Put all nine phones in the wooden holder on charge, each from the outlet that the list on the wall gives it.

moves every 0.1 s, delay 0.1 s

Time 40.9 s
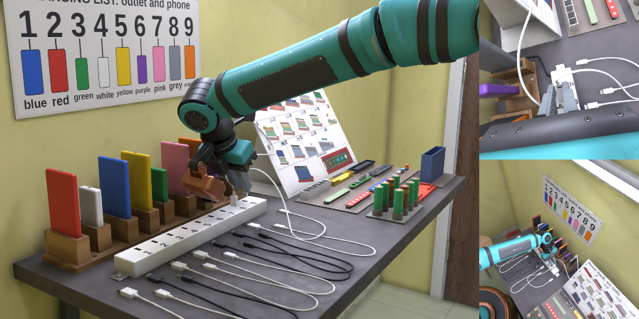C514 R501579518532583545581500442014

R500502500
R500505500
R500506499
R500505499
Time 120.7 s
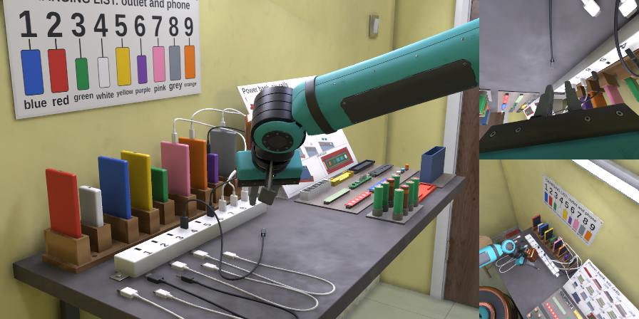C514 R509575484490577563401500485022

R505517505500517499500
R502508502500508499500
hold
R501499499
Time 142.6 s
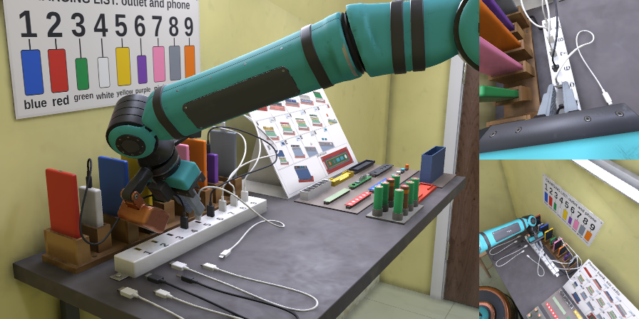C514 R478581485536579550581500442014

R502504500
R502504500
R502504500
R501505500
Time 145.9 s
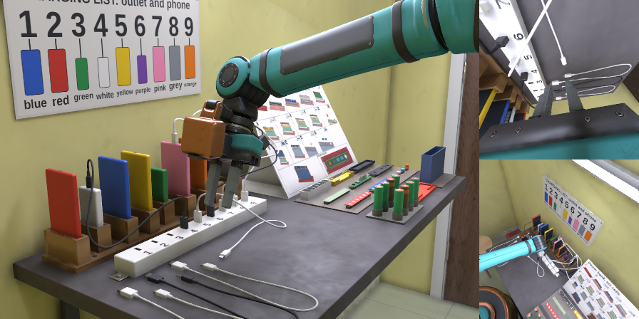C514 R490573467477587456588499452025

R512528496488495506500
R506523497495497502500
hold
hold
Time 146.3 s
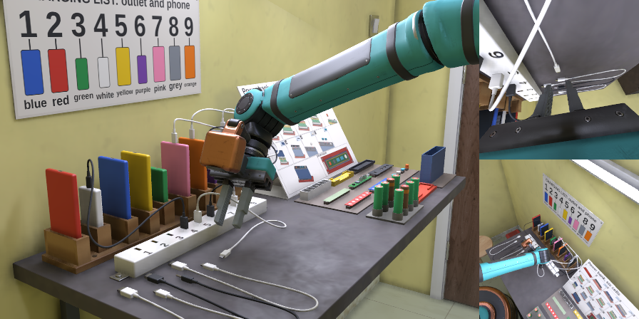C514 R494581466472576442590500457025

R501499499
hold
hold
hold
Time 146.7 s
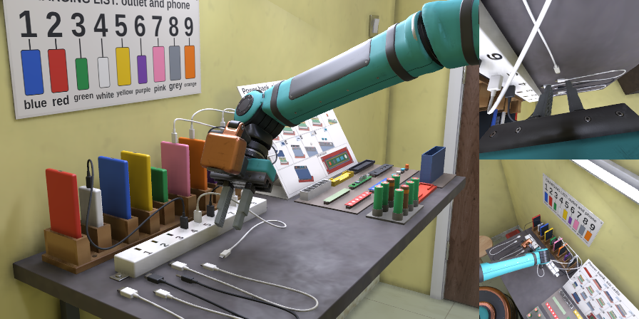C514 R494582466473576442590500457025

hold
R500499499
hold
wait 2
R500505497494500503500
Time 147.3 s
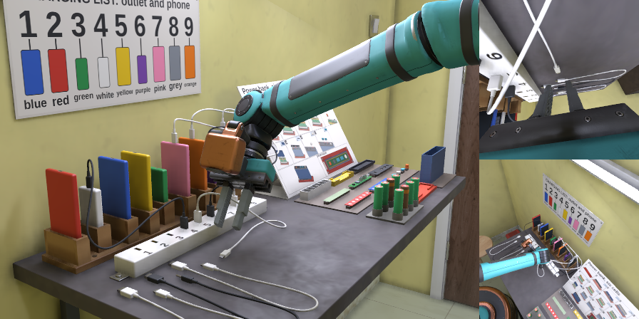C514 R493582466473576442590500457025

R499511495487500506500
R499517495482500508500
R499517496482501509500
R500518497486501507500
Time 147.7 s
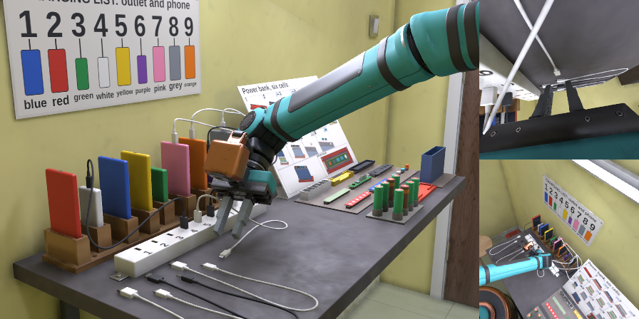C514 R493586464468564431590499457025

R500517497492500504500
R501513498
R500505499499500501500
hold
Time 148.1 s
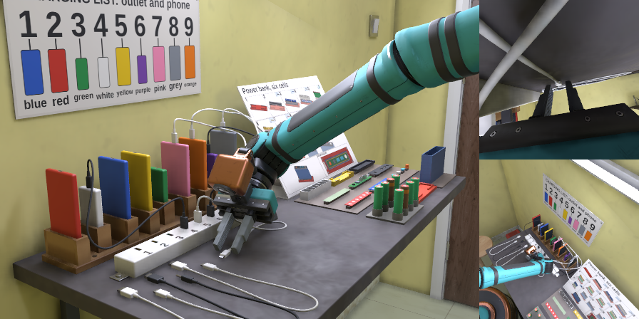C514 R493592463465556425590500457025

hold
R501499499
R501499499500500500474
hold
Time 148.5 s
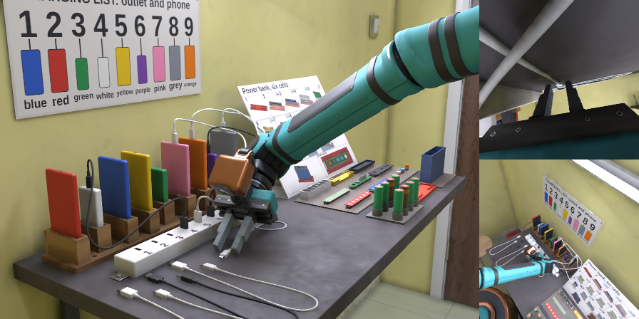C514 R493592464464555425590500457025

hold
hold
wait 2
R500488499505500498500
R500476499509500495500
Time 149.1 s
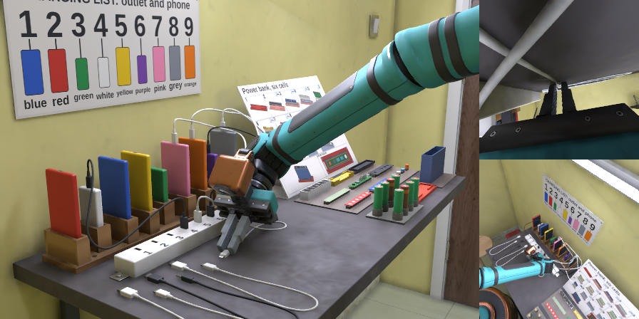C514 R493592463464555425590500457010

R498458499514501493500
R495445501515502493500
R490438503516503493500
R486438505516505492500
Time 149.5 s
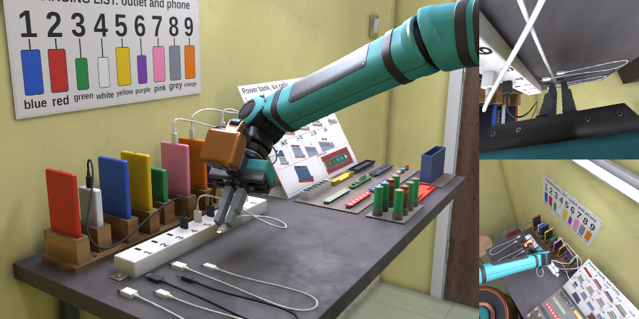C514 R492580463468568434590499456010

R483447505519505490500
R482457506523505488500
R482466507526504486500
R481471508527504485500
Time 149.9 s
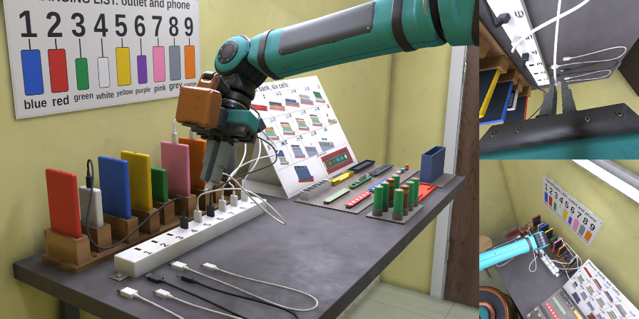C514 R486560466474585453587499451010

R480475509527504484500
R478478510527504484500
R477481512527504483500
R476484513527504483500
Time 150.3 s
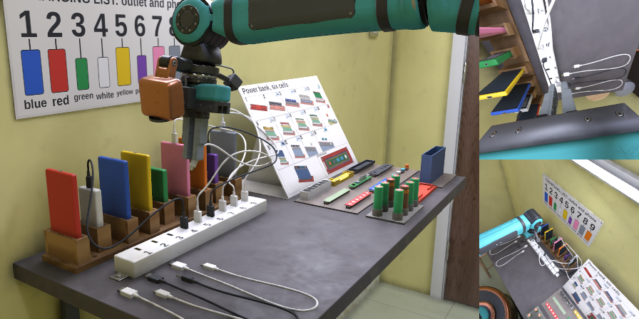C514 R479551469491599486584500446010

R475487515527503482500
R474489516526503482500
R472492518526502481500
R469495521525501482500
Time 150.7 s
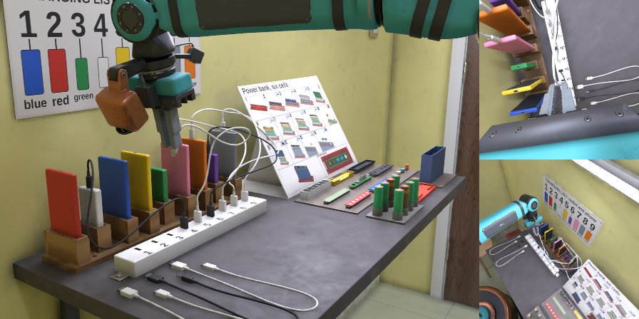C514 R468546475516596522581500442010

R468498523520500485500
R469500523514500490500
R480500516
R491500508503499498500
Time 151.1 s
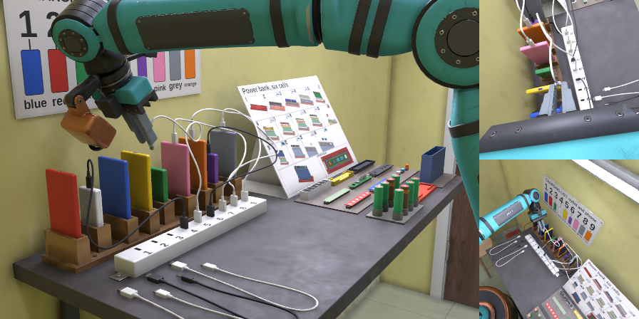C514 R457545482531585542581500441010

hold
R502498500
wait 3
R502499500
hold
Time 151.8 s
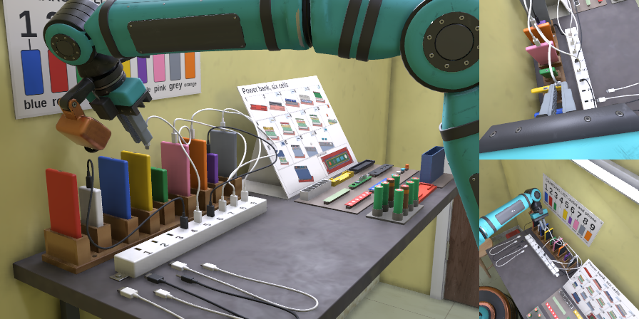C514 R455545484532584545581500442010

hold
R502498500
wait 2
R495499505
R488499510
R483500513
R484501513
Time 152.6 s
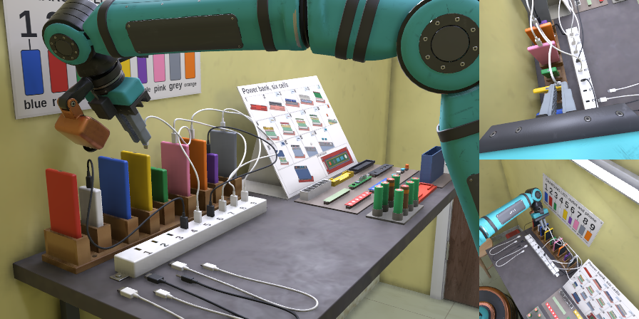C514 R453545485532584544581500442010

R489502509
R495502505
R499502502
R501502501
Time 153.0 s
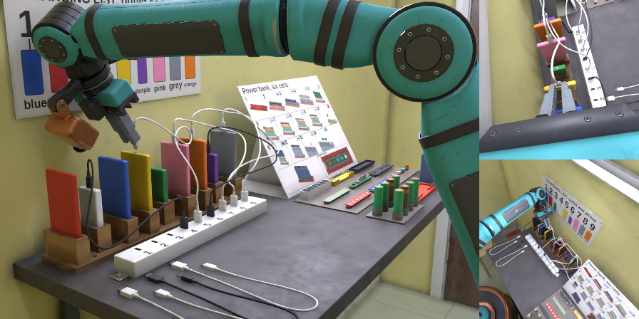C514 R448546489532584544581499442010

R501503500
R501503500
R501503500
R502503500
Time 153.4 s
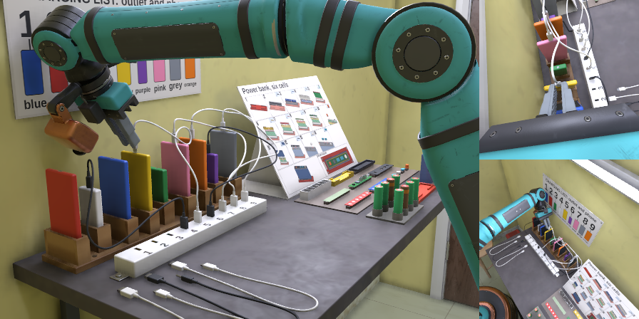C514 R448548489532583545581500442010

R502504500
R502505500
R501506500
R501508500
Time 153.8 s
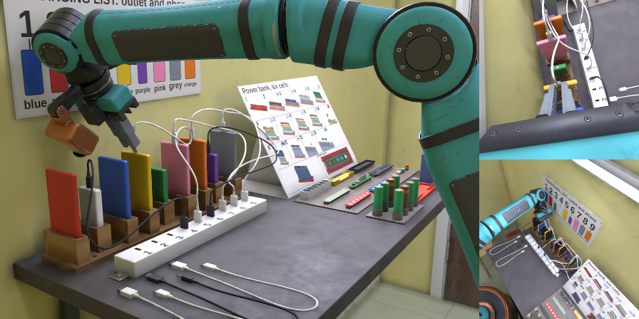C514 R448549489532583545582500442010

R501509500
R501510501
hold
hold
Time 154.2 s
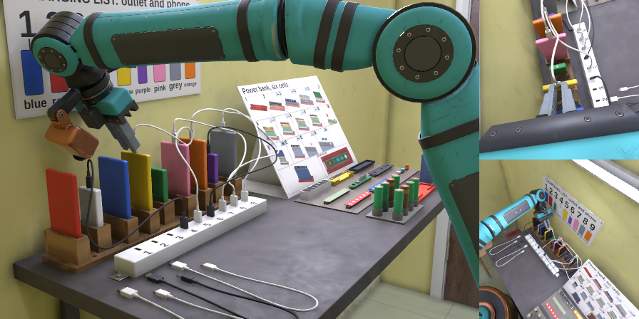C514 R448550489533583546581500442010

R501502500
R502499500499500501514
R502498501
hold
hold
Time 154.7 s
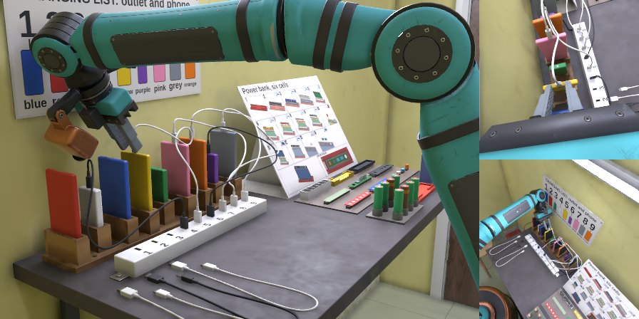C514 R448550489533583545581500442024

R501495498
R498486491
R496475482498500501500
R501471468491501506500
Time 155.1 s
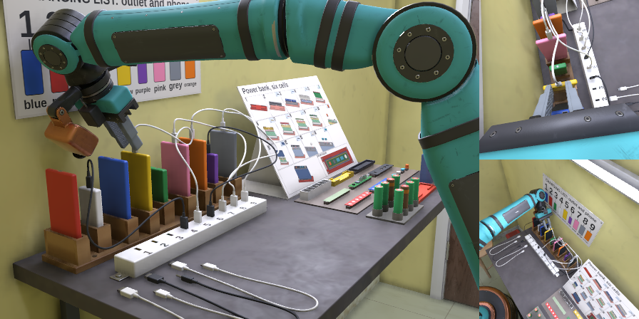C514 R448548488532583545581500442024

R507475458484502512505
R514485457479507517500
R515495460477513519500
R515504466479520519500
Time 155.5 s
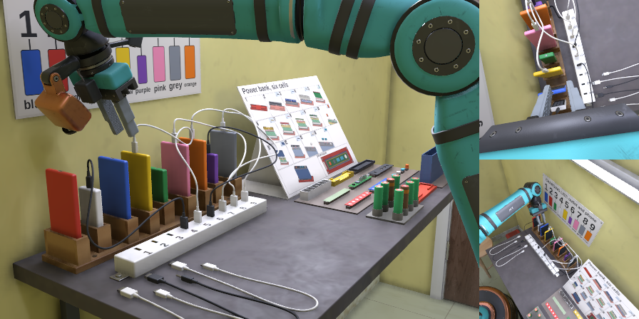C514 R449540475523593530580500440029

R514508469481524519500
R515510471484526519500
R515512472486527519500
R515515472488527520500
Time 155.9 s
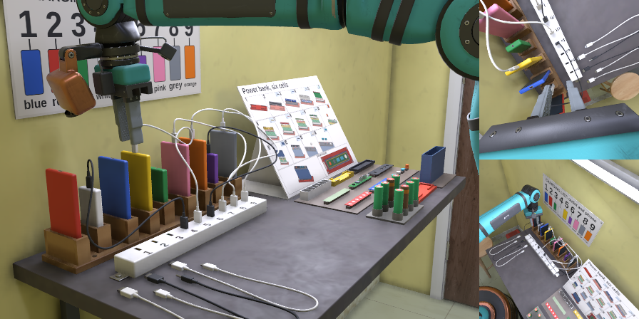C514 R454543464504600504561500421029

R515517473490528521500
R516519474492527522500
R516520475493527522500
R515521477495527523500
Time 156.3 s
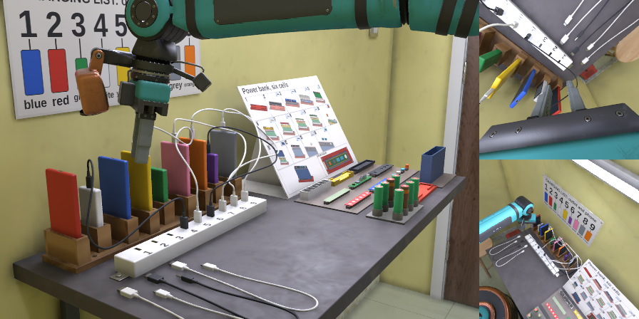C514 R458548455482598494534500406029

R515522478497527523500
R514524479500527522500
R514525481502526520500
R512525483502525516500
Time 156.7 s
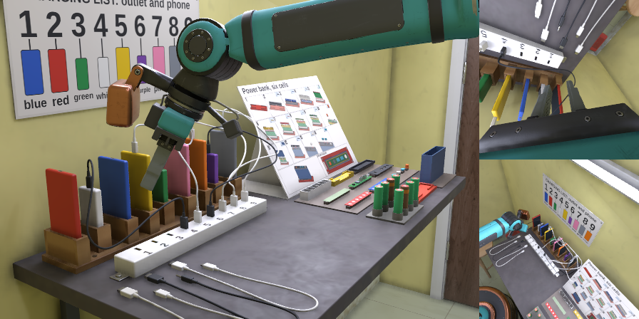C514 R463556447455589499502500400029

R510523486502523512500
R508522488502521508500
R506521490502519506500
R505523491502519503500
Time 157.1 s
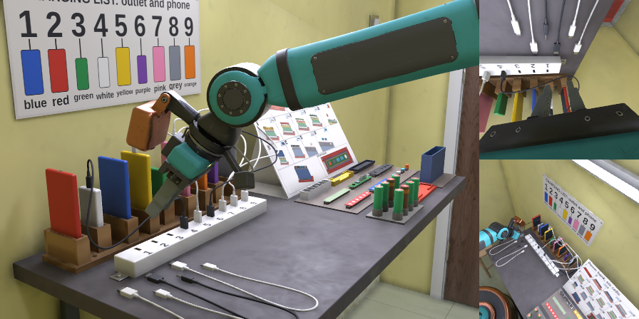C514 R467566441442579520468500405029

R504526493501518502500
R501530495501516500500
R499531498500512500500
R498523500500507500500
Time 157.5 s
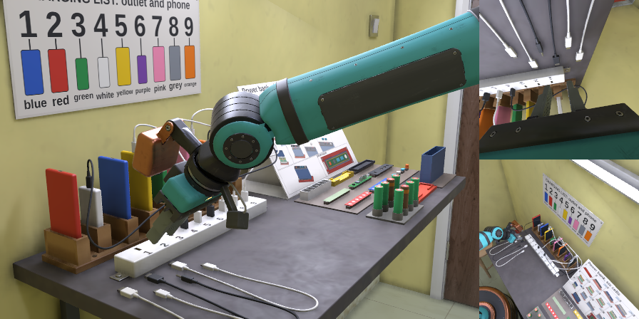C514 R468576438445577534448500415029

hold
R501501500
hold
hold
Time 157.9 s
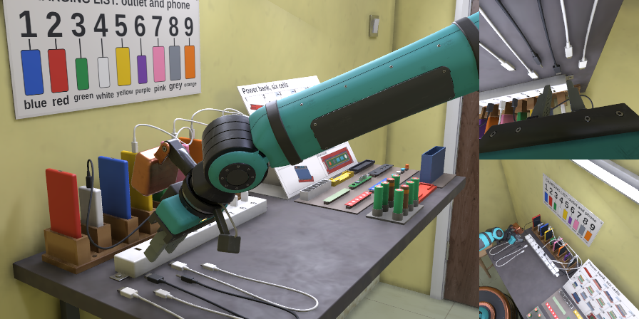C514 R467582438447577537443500418029

R500504501503500505500
R498509502507501509500
R498512502509501512500
R498511501509501512500
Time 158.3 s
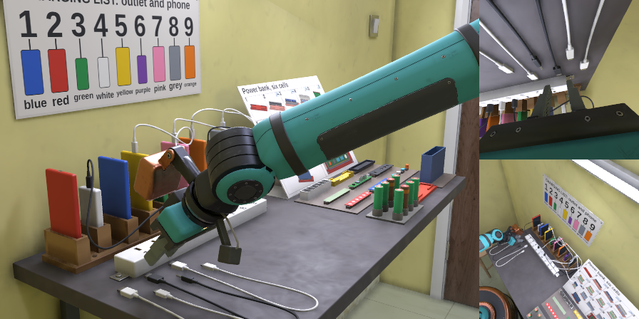C514 R466584439443571541442501419029

R499510500508500512500
R499511500507500510500
R499513500505500508500
R499514500503500505500
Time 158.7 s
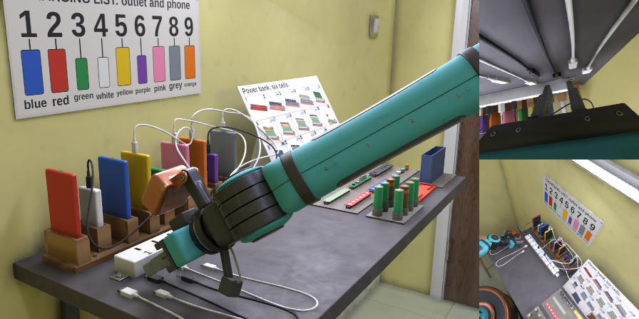C514 R466588439435560547442500419029

R500510499
R501504500
hold
hold
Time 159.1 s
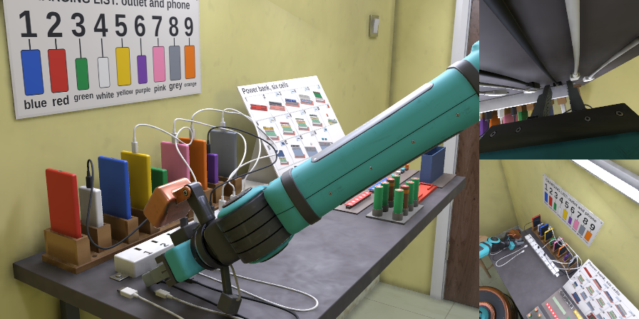C514 R465592439433556549442500419029

R501499500500500500470
hold
hold
hold
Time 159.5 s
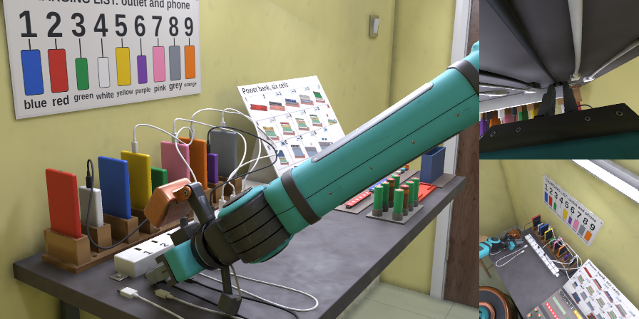C514 R465592439433556549442500419015

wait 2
R501490500499499499500
R502482501498497498500
R503479502497495496500
R503484503496493494500
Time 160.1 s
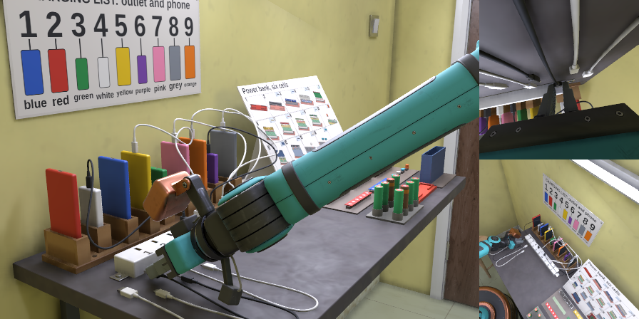C514 R465590439433557547443500418014

R502490503496492493500
R502492503496492493500
R502493503496492494500
R502494502496492493500
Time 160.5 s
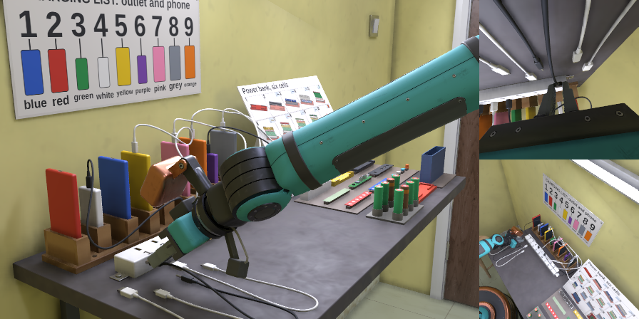C514 R466585440434565537451500413014

R502494503496491493500
R502494503496490492500
R502495503496489490500
R502495503496488489500
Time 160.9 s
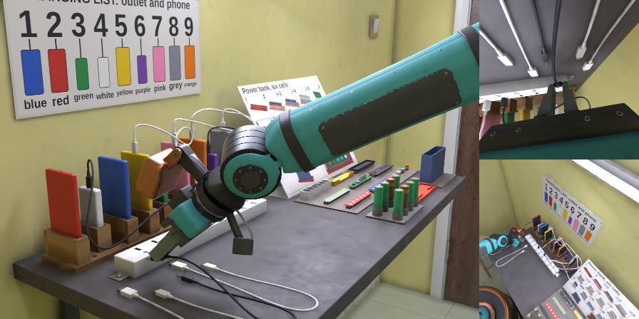C514 R466584442437573526461500408014

R503494504496486486500
R504493505495483484500
R504493507496481482500
R504494507496480481500
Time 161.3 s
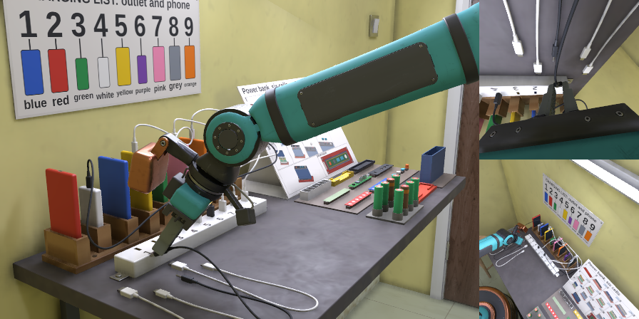C514 R467582443448584512479500402014

R505494508498481481500
R505495509499481480500
R506495510501481480500
R505496510502480480500
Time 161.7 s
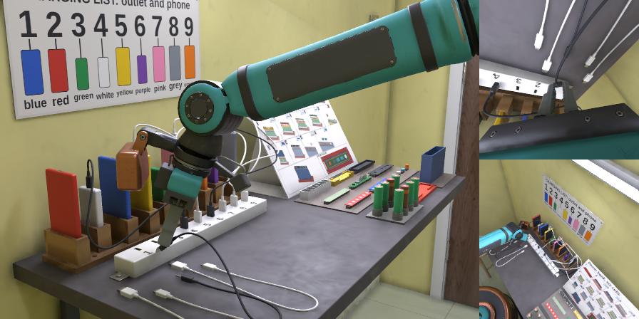C514 R468580446468595499503500400014

R506496511503480480500
R506496511504480480500
R506497512505481480500
R505497511507481480500
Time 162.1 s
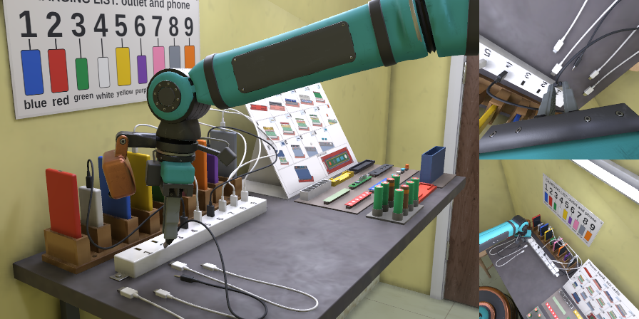C514 R470579450492600498528500404014

R505497512508480481500
R504498512510480482500
R504498513511480482500
R504499512512481483500
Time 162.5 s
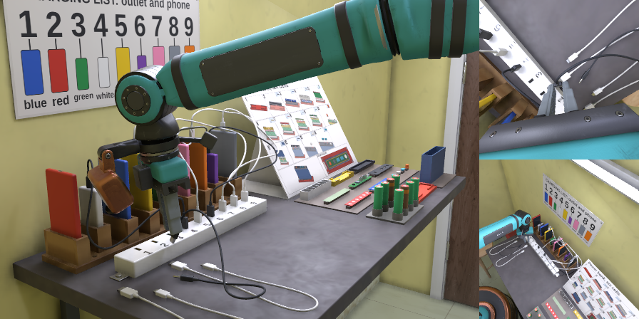C514 R471579454515599508551500414014

R503498513513481484500
R502499514513480485500
R500499516514480486500
R497500520514481487500
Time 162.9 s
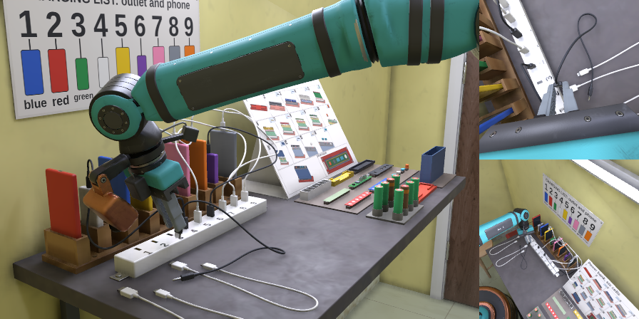C514 R472578459529591529571500429014

R490502525511486491500
R484503527507492495500
R486502520503497498500
R493500510
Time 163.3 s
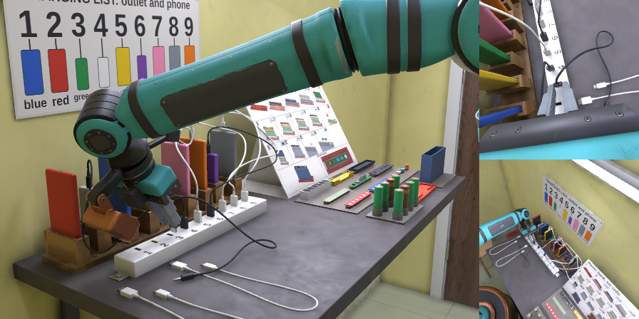C514 R469579467533584544581500441014

hold
hold
hold
hold
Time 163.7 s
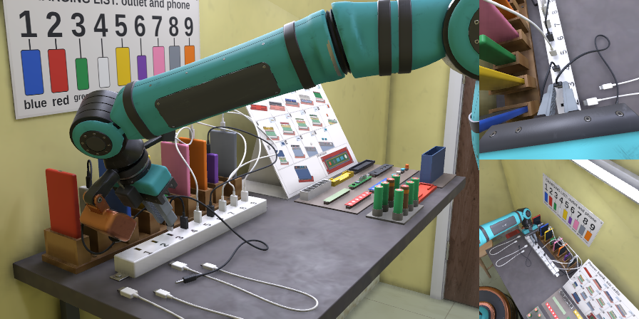C514 R467580469533583545581500442014

hold
hold
hold
hold
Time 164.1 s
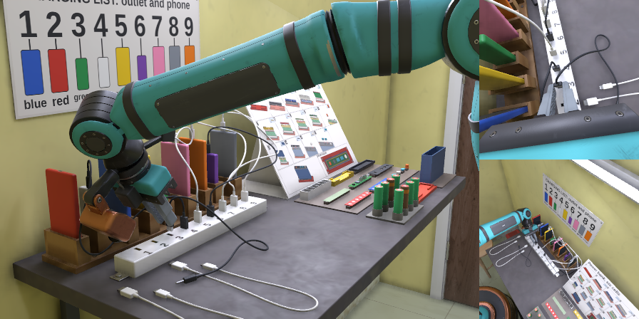C514 R466580469533583545581500442014

hold
hold
R501501500
R501503499
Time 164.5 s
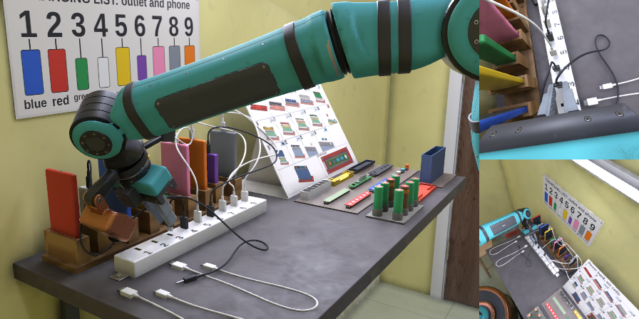C514 R466580469533583545581500442014

R501504499
R501503499
R501503500
R501504500
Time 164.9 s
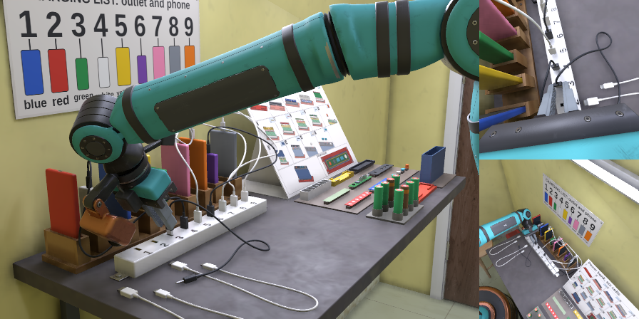C514 R466581469533583545581500442014

R501504500
R501505500
R501505500
R501506501
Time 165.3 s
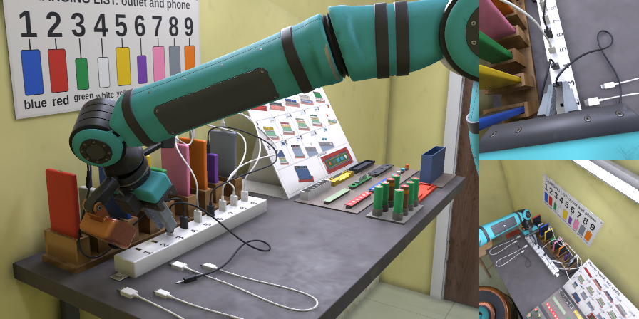C514 R466582469533583545581500442014

R501507501
R501508501
R501509501
R502507500
